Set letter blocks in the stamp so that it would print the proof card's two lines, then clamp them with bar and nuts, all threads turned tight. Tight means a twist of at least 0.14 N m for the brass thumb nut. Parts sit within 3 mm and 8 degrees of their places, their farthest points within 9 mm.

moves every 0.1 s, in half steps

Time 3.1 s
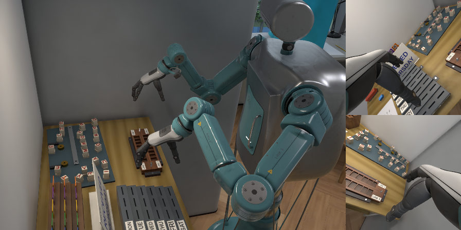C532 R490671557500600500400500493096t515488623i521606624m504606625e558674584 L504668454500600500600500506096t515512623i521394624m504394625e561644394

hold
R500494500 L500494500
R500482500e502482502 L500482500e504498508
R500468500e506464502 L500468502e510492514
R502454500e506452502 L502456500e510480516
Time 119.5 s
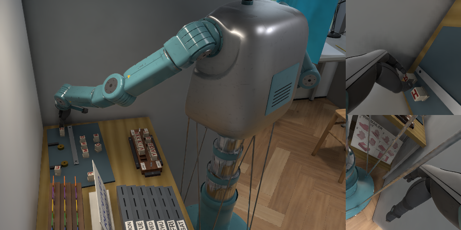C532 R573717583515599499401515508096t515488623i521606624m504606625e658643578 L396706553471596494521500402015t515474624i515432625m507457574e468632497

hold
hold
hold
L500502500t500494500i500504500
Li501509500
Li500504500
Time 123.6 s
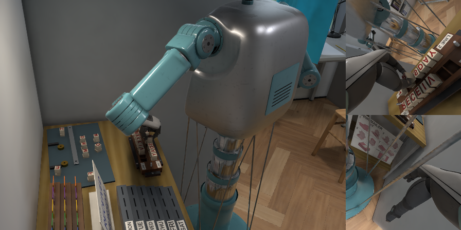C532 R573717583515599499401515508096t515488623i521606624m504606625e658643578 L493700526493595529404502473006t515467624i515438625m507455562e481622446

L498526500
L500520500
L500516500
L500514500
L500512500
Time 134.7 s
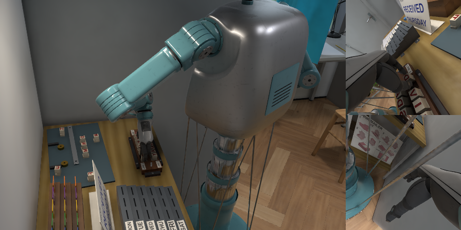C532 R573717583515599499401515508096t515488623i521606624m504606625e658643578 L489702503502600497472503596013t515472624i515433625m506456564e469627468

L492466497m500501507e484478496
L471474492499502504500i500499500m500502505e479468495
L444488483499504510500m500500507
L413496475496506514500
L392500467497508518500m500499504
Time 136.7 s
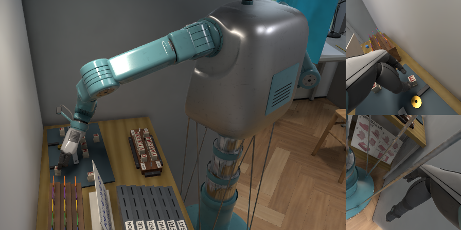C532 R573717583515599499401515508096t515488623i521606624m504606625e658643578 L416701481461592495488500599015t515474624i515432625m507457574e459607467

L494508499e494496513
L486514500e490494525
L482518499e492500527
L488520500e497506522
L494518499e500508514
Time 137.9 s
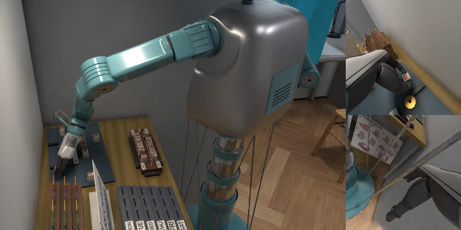C532 R573717583515599499401515508096t515488623i521606624m504606625e658643578 L413706481461592495488500599014t515474624i515433626m507457574e457608474

L500502500t500496500i500505500
Lt500497501i500506500
Lt500497500
L500498500t500501500i500502500
L500492500t500495498i501506498m500500499
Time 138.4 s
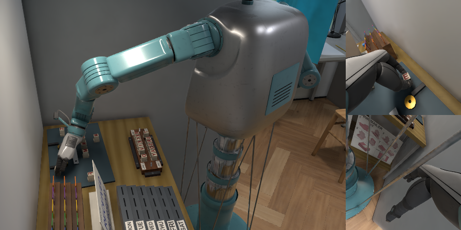C532 R573717583515599499401515508096t515488623i521606624m504606625e658643578 L413706481461592495488500599008t515471625i515438626m507457574e457608474

L500482500t501489497i502512496m500500497
L500464500t502484495i503515494
L500448500m500500497e493462481
L506450503500496500500t501484495i502515495m500500497e494464483
L515460506500490500500m500500497
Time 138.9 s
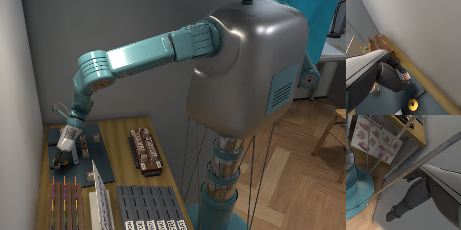C532 R573717583515599499401515508096t515488623i521606624m504606625e658643578 L414697481461592495487500599006t515469624i516440625m507456570e456601470

L544478519500470500500m500500497
L574492531500450500500m500500497
L599500541500434498500
L612502545500422498500m500500497
L618502548500418500500
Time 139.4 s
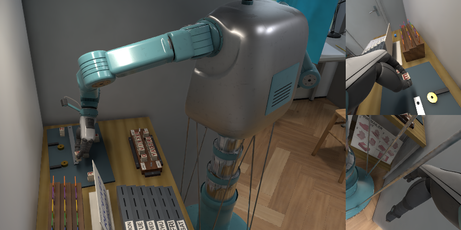C532 R573717583515599499401515508096t515488623i521606624m504606625e658643578 L434694489468592479443499582006t515469624i516440625m507456566e456603474

L618502548498418500500m500500497
L618502546500418498500e503514509
L616502546500418498500e505510495
L616500546500418498500t502485496m500499499e506508485
L615502544500418498500e508506475
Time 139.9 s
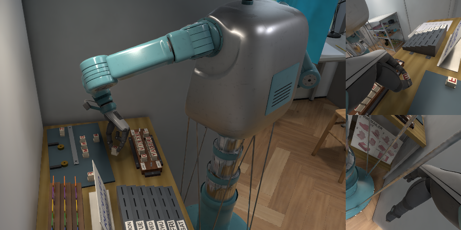C532 R573717583515599499401515508096t515488623i521606624m504606625e658643578 L466694501491592462403500523006t515469624i516440625m507456563e457607475

L607508540500424500500
L596514535500432498500
L567514524502452498500
L536512514502472500500
L515508506500488500500
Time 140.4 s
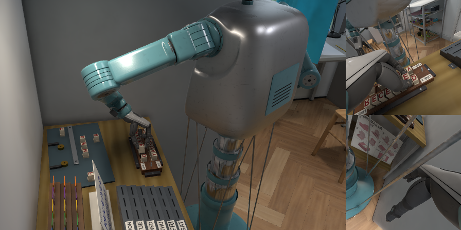C532 R573717583515599499401515508096t515488623i521606624m504606625e658643578 L487696508510592462404499473007t515469624i515440625m507455563e459609469

hold
hold
hold
L500512500502500498500
L500522500
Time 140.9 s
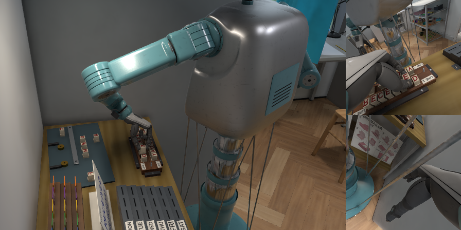C532 R573717583515599499401515508096t515488623i521606624m504606625e658643578 L488698509512592463404501472007t515469624i515440625m507455563e459610469

L500526502
L500524502
L500520500
L500516498
L500514500
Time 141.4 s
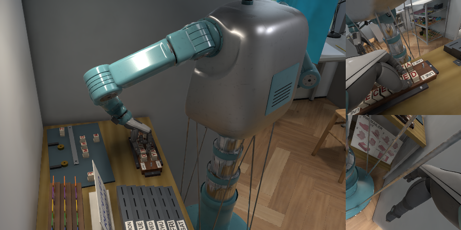C532 R573717583515599499401515508096t515488623i521606624m504606625e658643578 L488704509512592463404501472007t515469624i515440625m507455563e460613471

L500512502
hold
hold
hold
L500502500t501492498i501508498
Lt501500500i500501500
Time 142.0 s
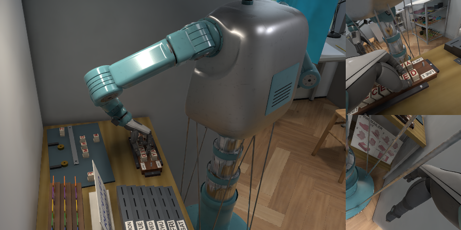C532 R573717583515599499401515508096t515488623i521606624m504606625e658643578 L488705509512592463404501472007t516469624i515439626m507455563e460614472

Lt500501500i500499500
L498500500t500502500i500498500
L496500497t500502500i500498500
L496498497t500502500i500497500
L498492500t500503500i500494499m500501504
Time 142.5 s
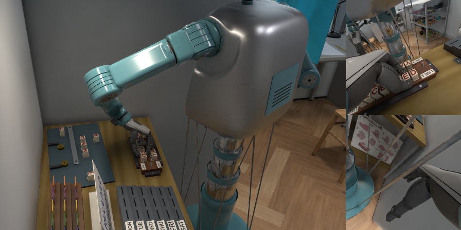C532 R573717583515599499401515508096t515488623i521606624m504606625e658643578 L488705509512592463404501472012t516472624i515436626m507455563e460614472

L500486500i500494499
L500474502i500497500m499501508
L497466504502498500500m499501507
L478474509504488501500m499500506
L453486515508476501500m500500502
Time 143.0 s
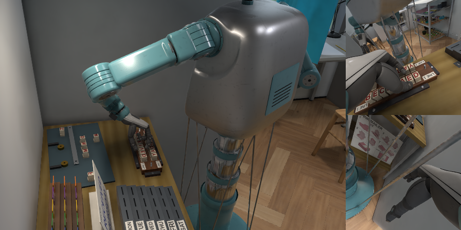C532 R573717583515599499401515508096t515488623i521606624m504606625e658643578 L485698510513593466406501466015t516474624i515431626m506457572e459610469

L421496525513462506500m500500502
L398500531517452509500m500500502e500484486
L388500534517448511500e500486490
L385498537518446515500e499492494
L385500537516444517500
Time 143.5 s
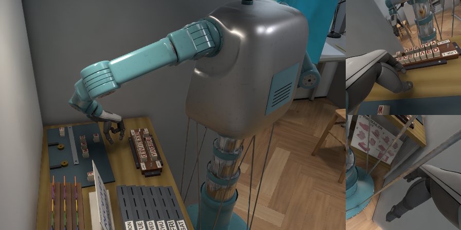C532 R573717583515599499401515508096t515488623i521606624m504606625e658643578 L457698520515598487430501428015t516474624i516432626m506457574e459607465

L385500537513444518500
L387500538511444520500
L387500538511444522500
L389500540509446522500
L388502542507446521500
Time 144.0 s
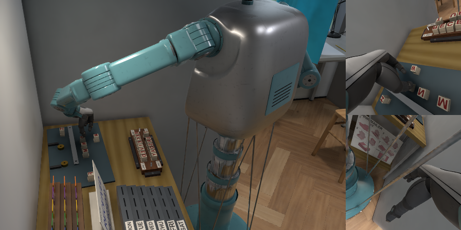C532 R573717583515599499401515508096t515488623i521606624m504606625e658643578 L426698530500600500474500403015t516474624i516432626m506457574e459609468

L388502542505444523500e491506535
L390502542500444524500
L399506541499448522500
L411512537499456518500
L439512527498470514500
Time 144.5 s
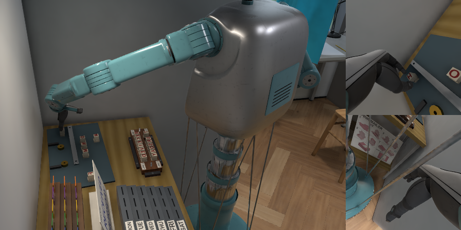C532 R573717583515599499401515508096t515488623i521606624m504606625e658643578 L399700540483599497519500402015t516474624i516432626m506457574e457613481

L469512516499484510500
L489506506
L498504502500498502500
hold
hold
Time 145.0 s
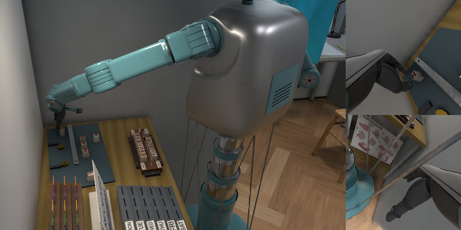C532 R573717583515599499401515508096t515488623i521606624m504606625e658643578 L396701541480598496524500403015t516474624i516432626m506457574e457614485

L502492500
L502486500
L500484500
L500484500
L500488500
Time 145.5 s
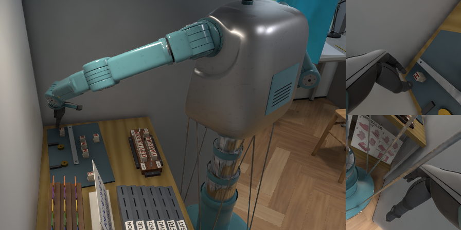C532 R573717583515599499401515508096t515488623i521606624m504606625e658643578 L396697541480598495524500403015t516474624i516432626m506457574e457611483

hold
hold
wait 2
L503500505500502498500
L506498513502504498500
L509498522502506500500
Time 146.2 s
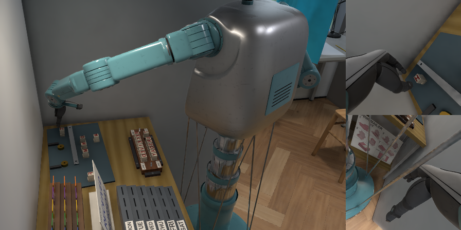C532 R573717583515599499401515508096t515488623i521606624m504606625e658643578 L397697543481598497522501403015t516474624i516432626m506457574e456611483

L510496528502506500500e505514507
L511494532504508501500e509522505
L510494530504508501500e509524505
L508492528504506501500e511526506
L505494521502504500500e514528504
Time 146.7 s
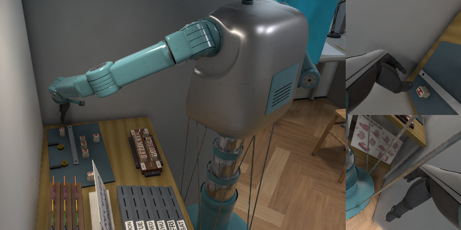C532 R573717583515599499401515508096t515488623i521606624m504606625e658643578 L400695551480598501516504401015t516474624i516432626m506457574e459616485

L500496510502504500500e514528502
L498498500502500500500e516530500
L494500489500496502500e517528496
L491502480498494502500e517526496
L490506474496494501500e515526496
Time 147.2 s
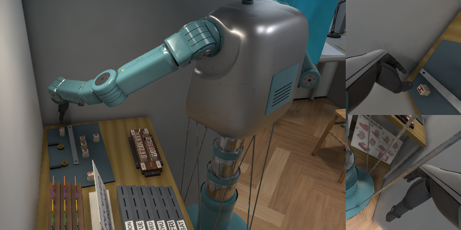C532 R573717583515599499401515508096t515488623i521606624m504606625e658642578 L398695548480598500518504402015t516474624i516432626m506457574e463624485

L490508470496492499500e515524496
L490508470496492499500e513520494
L492506472496492499500e511514496
L495506479e507510497
L498504488498498500500e504504499
